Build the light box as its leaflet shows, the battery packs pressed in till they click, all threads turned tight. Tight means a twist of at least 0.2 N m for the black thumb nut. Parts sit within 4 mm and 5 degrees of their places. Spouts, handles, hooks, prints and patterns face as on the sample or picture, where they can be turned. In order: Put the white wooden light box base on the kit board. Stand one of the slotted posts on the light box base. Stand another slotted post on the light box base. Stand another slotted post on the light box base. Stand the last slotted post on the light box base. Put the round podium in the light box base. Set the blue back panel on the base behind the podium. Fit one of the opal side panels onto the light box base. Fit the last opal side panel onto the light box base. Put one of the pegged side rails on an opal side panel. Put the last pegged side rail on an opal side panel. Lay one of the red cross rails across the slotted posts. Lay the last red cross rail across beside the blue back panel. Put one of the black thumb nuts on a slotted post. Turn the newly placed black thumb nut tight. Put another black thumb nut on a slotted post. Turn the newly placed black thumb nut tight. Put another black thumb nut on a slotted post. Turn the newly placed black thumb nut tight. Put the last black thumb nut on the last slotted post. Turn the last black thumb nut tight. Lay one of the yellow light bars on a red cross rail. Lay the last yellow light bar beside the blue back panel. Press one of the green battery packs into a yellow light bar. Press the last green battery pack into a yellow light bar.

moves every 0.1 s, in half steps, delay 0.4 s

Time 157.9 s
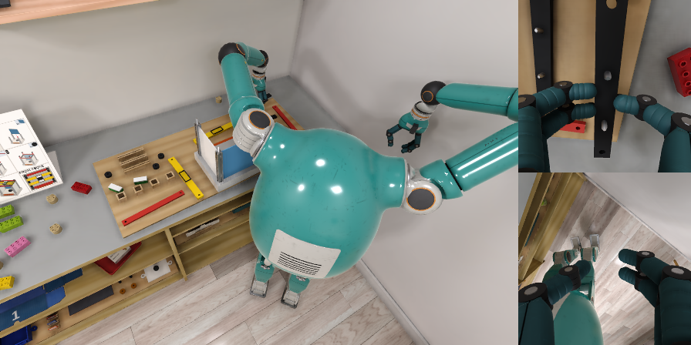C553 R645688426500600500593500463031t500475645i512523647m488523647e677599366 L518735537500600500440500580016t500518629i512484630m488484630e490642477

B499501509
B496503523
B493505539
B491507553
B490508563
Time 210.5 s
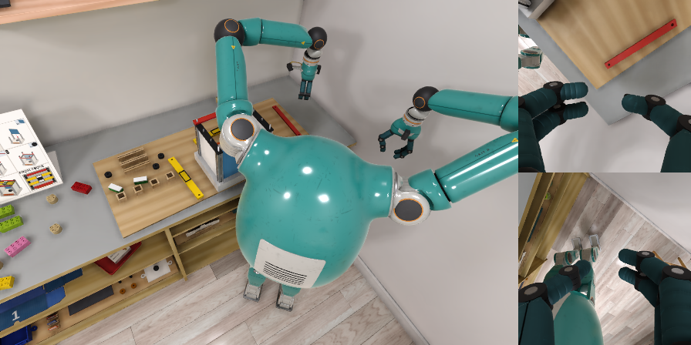C553 R635687418500600502593500462031t500475645i512523647m488523647e666599356 L561682487501600506511494599033t500526629i512476631m488476631e489617464

L497508516500510500500
L496526534500522502500
L495558550500536502500
L494582559498546502500
L494598562498552502500
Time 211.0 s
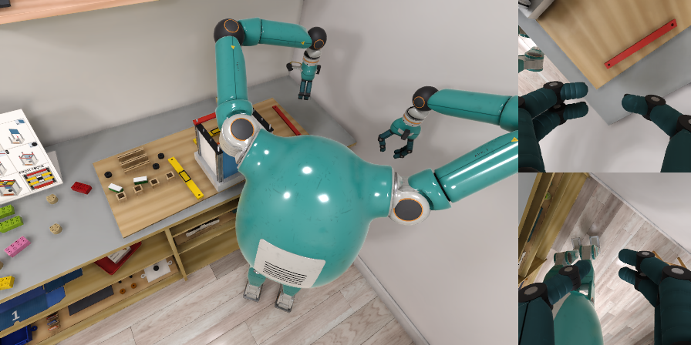C553 R634687418500600502593500463031t500475645i512523647m488523647e666599356 L561682487501600506510494599033t500526629i512476631m488476631e488617464

L494604562498554502500
L494610560500552502500
L494610559500552502500
L493608553500550502500
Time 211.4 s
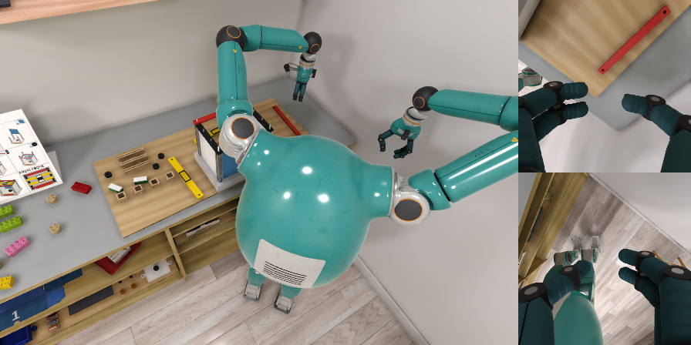C553 R634687418500600502593500463031t500475645i512523647m488523647e666599356 L560690495501600505530495595033t500526629i512476631m488476631e490625468

L495602548498546502500
L496586538500538502500
L500570528500530500500
L499550516500518500500
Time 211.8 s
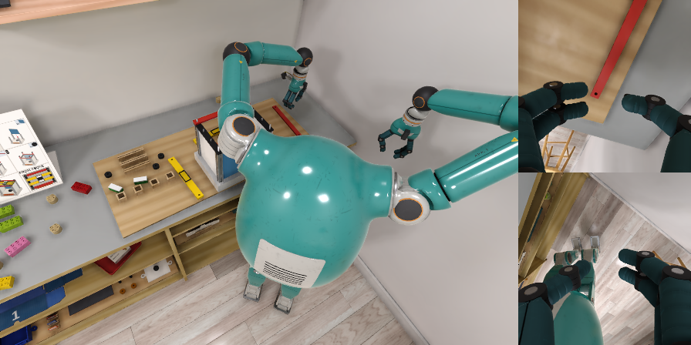C553 R634687418501600502593500463031t500475645i512523647m488523647e666599356 L558716510500600502567498574033t500526629i512476631m488476631e495641472

L498534508500510500500
L500514504
hold
hold
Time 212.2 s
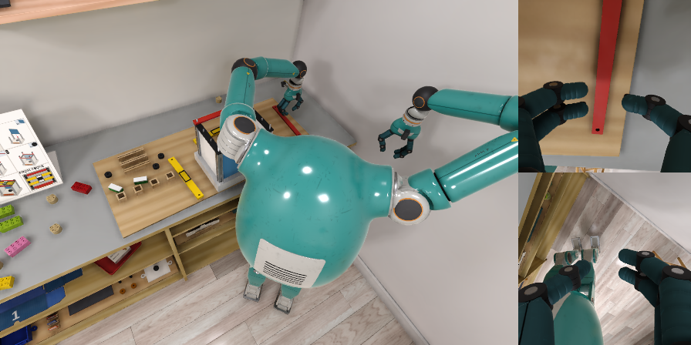C553 R634687418501600502593500463031t500475645i512523647m488523647e666599356 L557734518500600501585500552033t500526629i512476631m488476631e502655473

L500500500
L500504500
L500516498
L500528494
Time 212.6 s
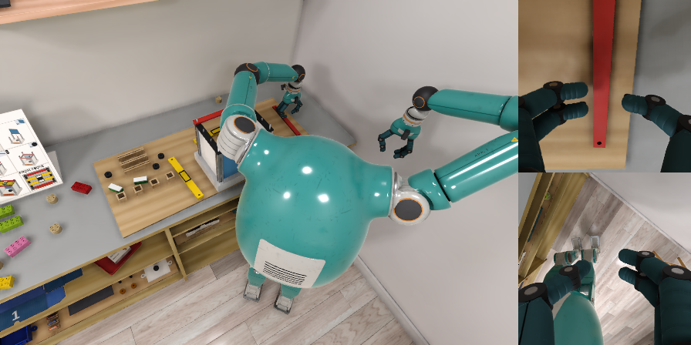C553 R634687418500600502593500463031t500475645i512523647m488523647e666599356 L557739520500600501588500548033t500526629i512476631m488476631e504658472

L500532494
L500530498
L498528500
L500524500
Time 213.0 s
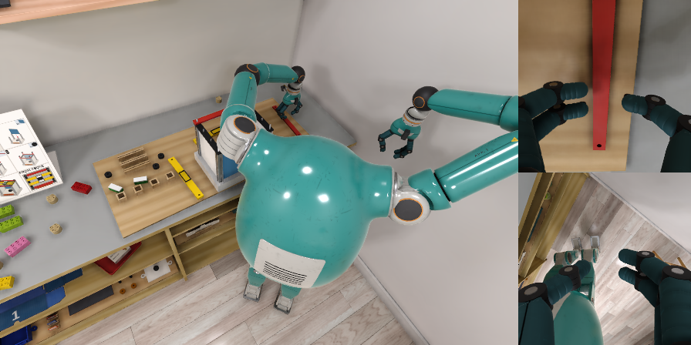C553 R634687418500600502593500463031t500475645i512523647m488523647e666599356 L557740519500600501588500548033t500526629i512476631m488476631e504659472

L500514498
hold
hold
hold
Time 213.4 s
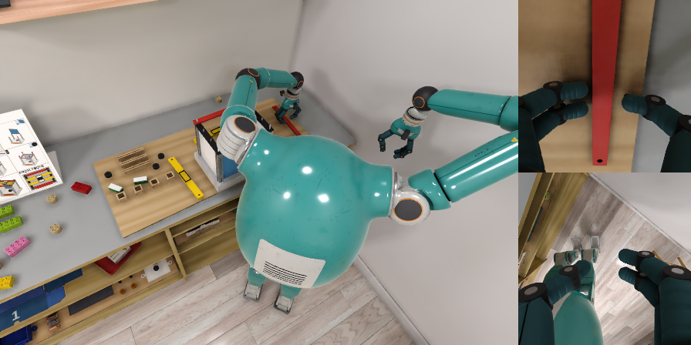C553 R634687418500600502593500463031t500475645i512523647m488523647e666599356 L557748519499600501587500548033t500526629i512476631m488476631e505663472

hold
hold
hold
L500502498
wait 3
Lt500493500i500505500m500505500
